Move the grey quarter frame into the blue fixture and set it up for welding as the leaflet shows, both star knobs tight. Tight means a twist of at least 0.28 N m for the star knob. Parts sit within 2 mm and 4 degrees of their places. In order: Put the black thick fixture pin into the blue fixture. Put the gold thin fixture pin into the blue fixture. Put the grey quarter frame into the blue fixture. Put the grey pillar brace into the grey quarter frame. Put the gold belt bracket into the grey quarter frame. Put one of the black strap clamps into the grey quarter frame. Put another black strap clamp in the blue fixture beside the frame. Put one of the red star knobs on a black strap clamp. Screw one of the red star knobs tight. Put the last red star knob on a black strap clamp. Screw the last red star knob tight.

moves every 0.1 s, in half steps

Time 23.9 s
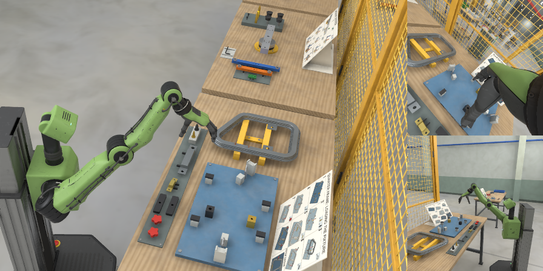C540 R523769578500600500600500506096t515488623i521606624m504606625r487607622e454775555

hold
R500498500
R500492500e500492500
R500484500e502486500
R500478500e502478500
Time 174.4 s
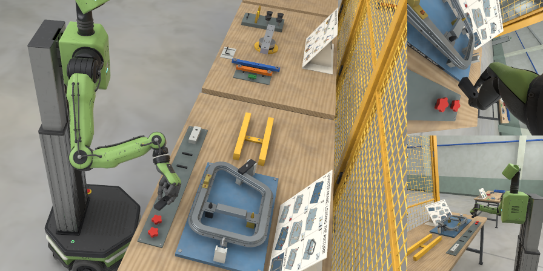C540 R495821538472582451583495444012t514528624i515566625m507545563r489542556e416795562

B538497427
B535497435
B530498445
B523498459
R500496503 B514499475
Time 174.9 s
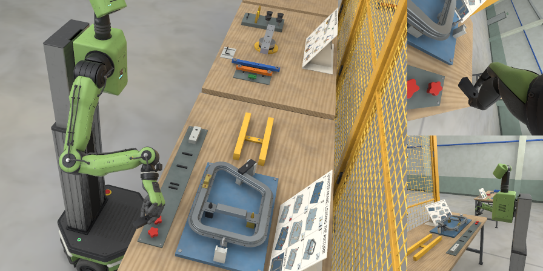C540 R481821517461583459568495427012t514529624i515566625m507545563r489542556e409795558

R500496503500498500500 B505499491
R500496506t499512497r500501500
R498496504
hold
hold
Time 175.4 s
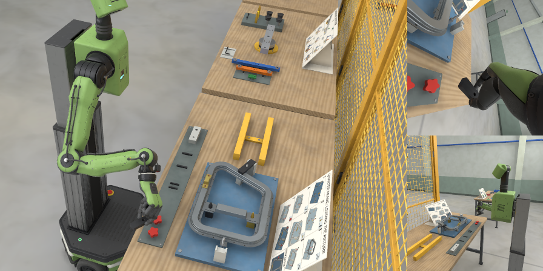C540 R479821516461583459568495427012t513528624i515566625m507545563r489543556e409795558

hold
hold
R503498500 B500500500
R519500494503498500500
R542504486504494499500
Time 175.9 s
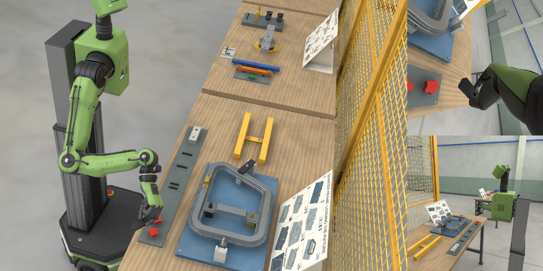C540 R481821515461583459568496427012t513528624i515566625m507545563r489543556e411796558

R574506480509488497500
R600508478511482498500
R618504480511476498500t502512497
R627500483509474497500
R629498486509472497500
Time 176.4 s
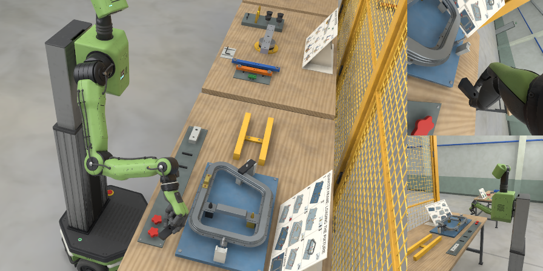C540 R507823509469587462579502439012t513528624i515566625m507545563r489543556e435800564

R628498487504468499500
R629496489501466499500
R629494494500464500500
R626492503497464500500
R614492511494466500500
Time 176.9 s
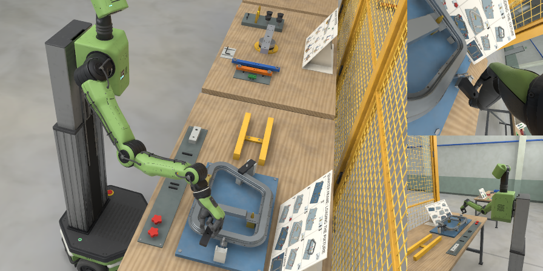C540 R541823507480588457594504465012t513528624i515566625m507545563r489543556e464789570

R582502514496474498500
R546514511497484500500
R520516506499492499500
hold
hold
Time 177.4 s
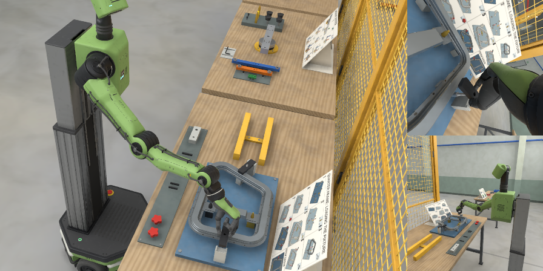C540 R553825509487587453598503478012t513528624i515566625m507545563r489543556e473782573

hold
hold
hold
hold
R499504501500502497500
R499512501500504494500
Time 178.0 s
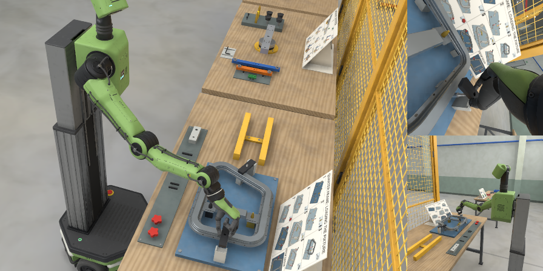C540 R553827509487588453597502477012t513528624i515566625m507545563r489543556e473782573

R497516500500504494500
R499512499
R500506500
hold
R500498503500500500500
hold
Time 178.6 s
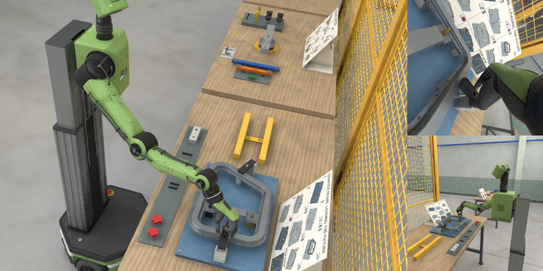C540 R553829509489588454597500476012t513528624i515566625m507545563r489543556e472783573

hold
hold
hold
R499504501499500499500
R497508503496498496500
R497510503
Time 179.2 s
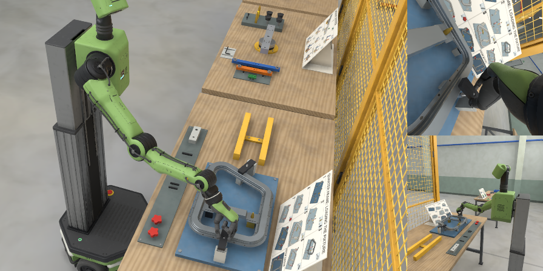C540 R553831509491587452597498477012t513528624i515566625m507545563r489543556e471785573

R499506501
hold
R501500501
R500500500503504497500
R500498500504506496500
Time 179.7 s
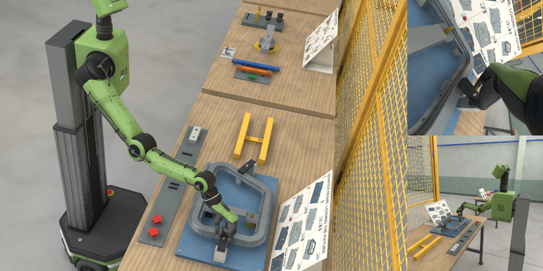C540 R553832509491588453597497475012t513528624i515566625m507545563r489543556e471785573

R500498500506506497500
R500498500506506497500
R500500500504504502500
R500502500503500506500
R501504501500496506500
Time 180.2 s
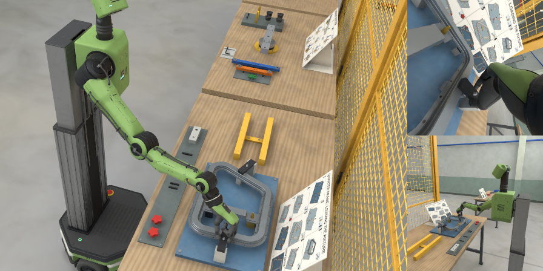C540 R553833509488590457596499473012t513528624i515566625m507545563r489543556e473783573

R500506503496494504500
R500504503497494503500
hold
hold
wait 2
R500504500t501506499i501494499
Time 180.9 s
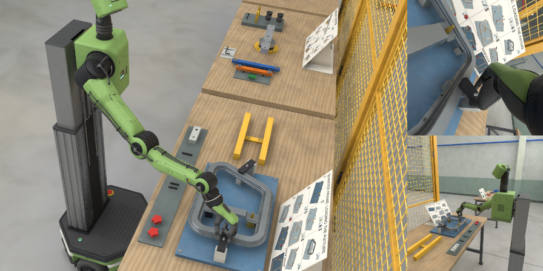C540 R553833509488589455597500475012t513528624i515566625m507545563r489543556e473782573

Rt501500500i500499500
Rt500498500i500501500
Rt500497500i500503500
Rt500496500i500504500
R500498500t501492500i500507500m500499503r500499502
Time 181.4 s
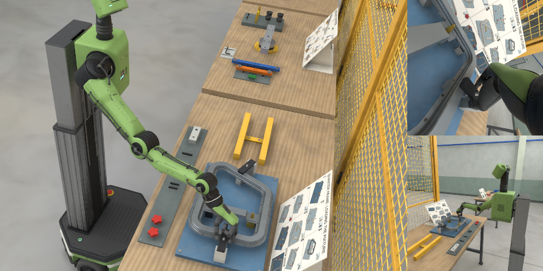C540 R553834509488589455597501476017t513525624i515570626m507545563r489543556e474782573

Rm500499506r500499505
Rt501495500r500499505
Rt501498500m499500506r500499505
Rm499500505r501499504
Rt501500500m500500504r501498504
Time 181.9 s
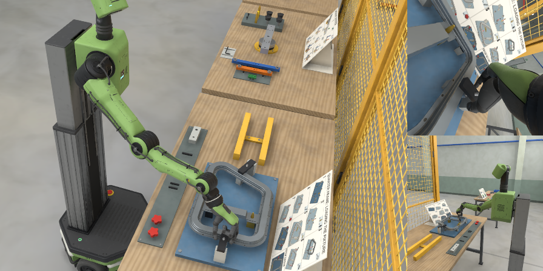C540 R553834509488589455597501476026t514518624i515576626m506544572r490541564e474782573

hold
R500488500m500500502
R500468500
R499452501499502501500
R499446501
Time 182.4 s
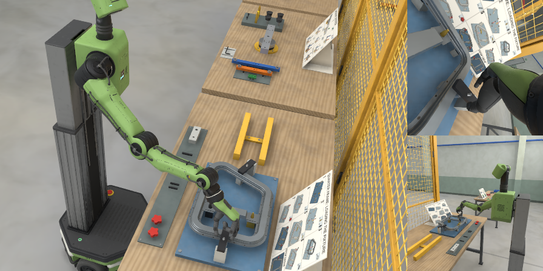C540 R553826509488588455597501475026t515518624i515576626m506543574r490540566e473782573

R500456500
R500476500
hold
R500500500
hold
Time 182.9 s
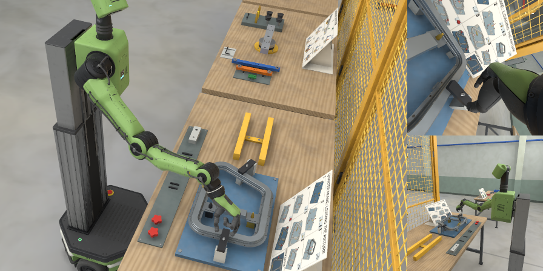C540 R553822509487588455597501475026t515518624i515576626m506543574r490540566e473782572

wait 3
Rt500499500i500501500
Rt500493501i501509501m499501509
Rt500482501i503519501m498514534
Rt500476500i507524499m498537547
Rt501477497i505517498m499557537
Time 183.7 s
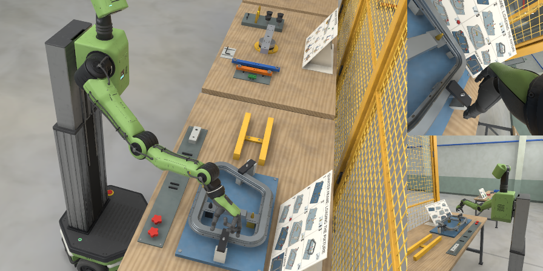C540 R553822509487588455597501475059t515501626i518595627m504556609r490540566e473782572

Ri506511498m502543516
Ri503505499m502525502
Rm502511499
hold
Rt499502501m500499500
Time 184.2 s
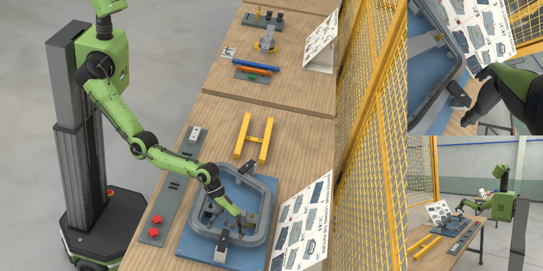C540 R553822509487588455597501475096t515488623i524606624m506605625r490540566e473782572

R489502500500504500500t499516502i500491501m500489500
R470504498499508499500t500518501i500488501m500487500
R446506498499512499500t500513500i500487500m500488500
R422508502499516499500t500510500i500489500m500488501
R406506508499518499500i500489500m500495500
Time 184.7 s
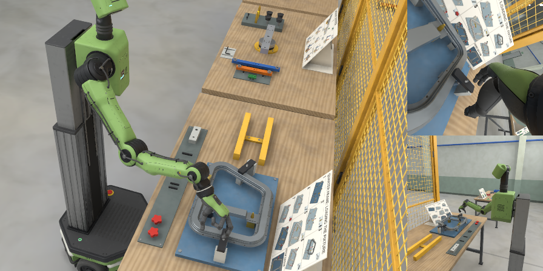C540 R540823509484588455594499465064t515508624i523588626m506587626r490540566e463791571

R399504518496518498500t500505500i500495500m500495500
R393502526496518498500t500499500i500501500m500499500
R386502530496516501500t500506500i500499500m500496500
R383500530494516503500t500499500i501500500m500499500
R383498533491514503500t501507500i500495500m500496500r500500499
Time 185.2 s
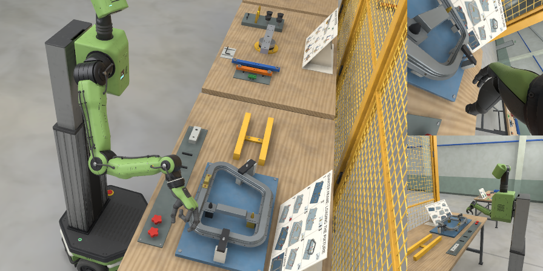C540 R511824516478586453588496452056t515512625i524584626m506583625r490540566e435803567

R390506535493510504500t500499500i500498500m500499500r500500501
R397520539494504505500r500500501
R418542535m500501500
R443564526503496503500
R468568516506494503500
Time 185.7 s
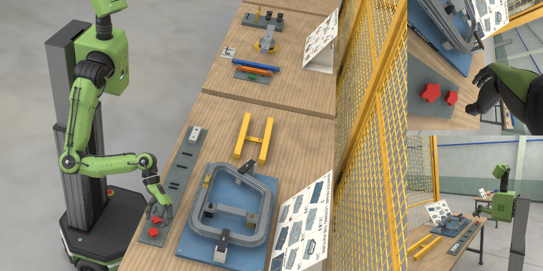C540 R489833524476584451587497452055t515512625i524582626m506582625r490540566e408802565

R486558508506494500500
R496536504
R498516504
R500506503
hold
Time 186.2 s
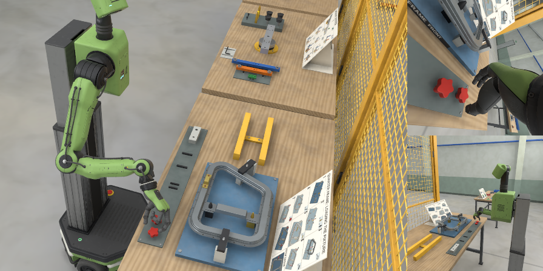C540 R488840525477585453588498453055t515512625i524582626m506582625r490540566e404803567

hold
hold
hold
R500516500503500500500
R500534500504498502500
R500542500506498500500
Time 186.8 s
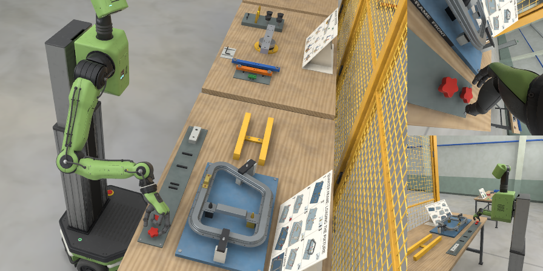C540 R488845525477586454589500454055t515512625i524582626m506582625r490540566e404804568

R500538500504498499500
R499524501
hold
R501502501
hold
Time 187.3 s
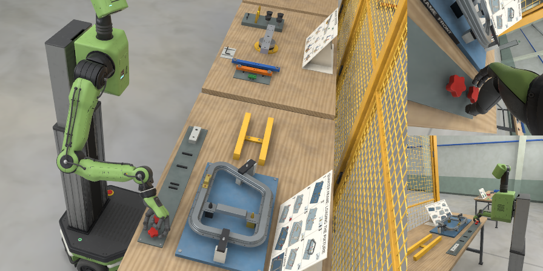C540 R488849525478587456589500455055t515512625i524582626m506582625r490540566e404806570

hold
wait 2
Rt500505500i500495500m500495500
hold
Rt500505500i500495500m500495500
Rt500504500i500495500m500495500
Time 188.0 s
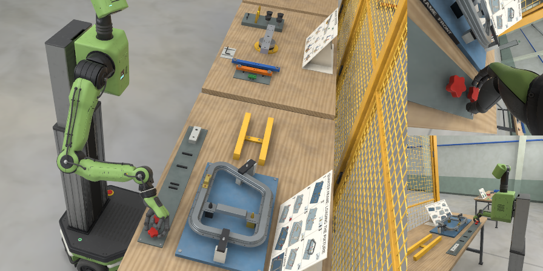C540 R488849525478587456589500455045t515517625i524577626m506577625r490540566e404806570

Rt500504500i500495500m500495500
Rt500504500i500494500m500495500
Rt500505500i500494500m500495500
Rt500505500i500494500m500495500
Rt500505500i500494500m500495500
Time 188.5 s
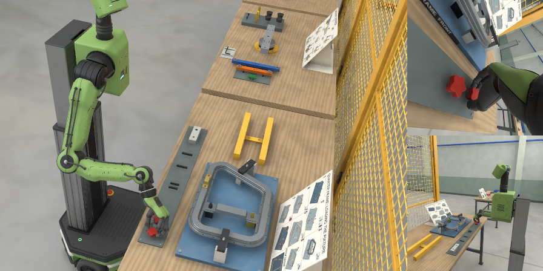C540 R488849525478587456589500455033t515522625i524568626m506571626r490540566e404806570

Rt500500499i500494500m500500499
Rt500506499i500498499m500497499
Rt501513497i499497498m500494498r500500498
Rt501516497i499496498m500493498r500500497
Rt501514497r500500497
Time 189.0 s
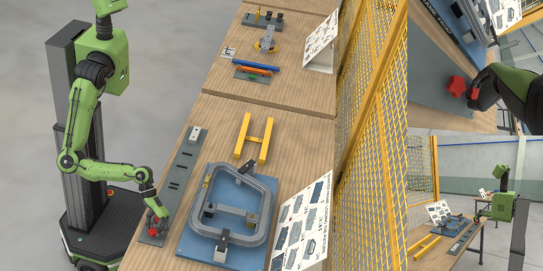C540 R488849525478587456589500455030t515523624i524566625m506570626r490540564e404806570

R500490500499502501500i499495499r500500497
R503472500499506501500r500500497
R504448499497508500500m500492498r500500497
R507426499494510500500
R509412497493510501500t501514497i499495499m500492497r500501497
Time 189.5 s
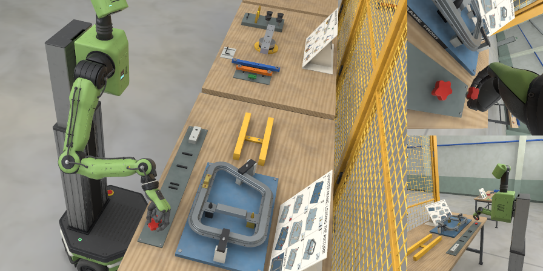C540 R488839525475586455587499450029t515524624i524566625m506570626r490540560e406804567

R511406495491508503500i499494499
R530418485r500501497
R563442471t501515496
R595468461504496499500m500492497r500501499
R613488460506490497500t501516496i499494498m500491497
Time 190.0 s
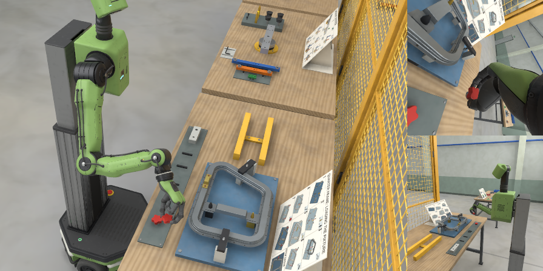C540 R504821518474585454586498448029t515524624i524566625m506570625r490542556e424803565

R619498463507484496500t501517496i499493498m500490497r499502499
R621500466506480497500
R620500467504478499500
R620500470501478499500
R615498477499476499500
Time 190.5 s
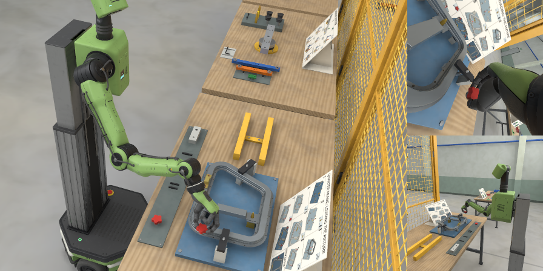C540 R536821510482587454593500464029t515524624i524565625m506570625r489543556e455796570

R609496485499476499500
R589500496499478499500
R559512502499484499500
R531518504499490499500
R513512502
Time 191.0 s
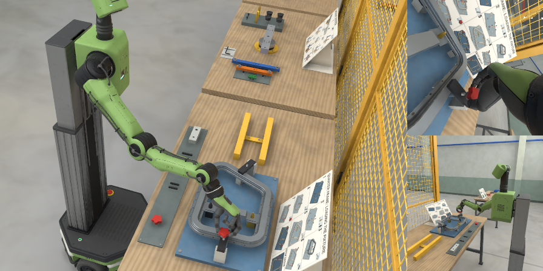C540 R553823509489587452597500478029t515524624i524565625m506570625r489543556e472784573

hold
hold
hold
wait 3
R500502500507508496500
R501506499514516495500
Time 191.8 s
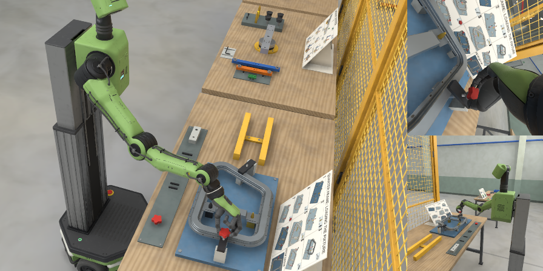C540 R553823509489588453597499476029t515524624i524565625m506570625r489543556e472783573

R501508499511512495500
R501508499
R499510501
R500508500500500500500
R499510501
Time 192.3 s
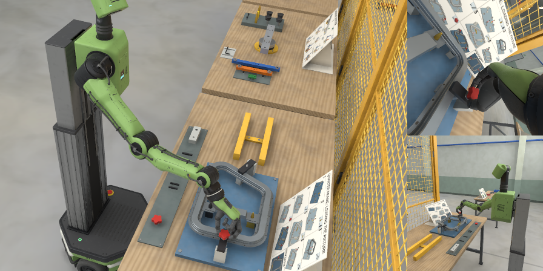C540 R553826509489590458595498470028t515524624i524565625m506570625r489543556e473781572

R500508500
R500504500504506499500
R500504500511512498500
R500502497516518496500
R500500497516520493500
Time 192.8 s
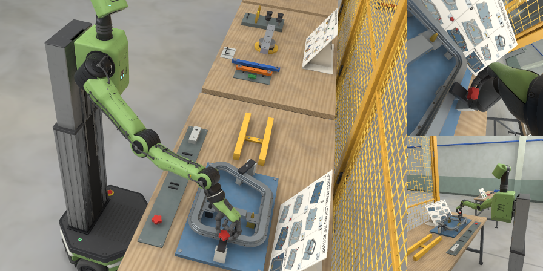C540 R553826508488593465593498463028t514524624i524565625m506570625r489543556e475778572

R499496499511514495500
R500492500504506499500
R500488500
R499486501
hold
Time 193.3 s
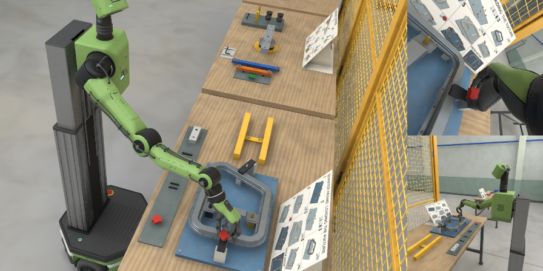C540 R553826508487595471590499457028t515524624i524565625m506570626r489543556e476777571

hold
hold
R500492500507508496500
R499496499512518492500
R497498497520530487500
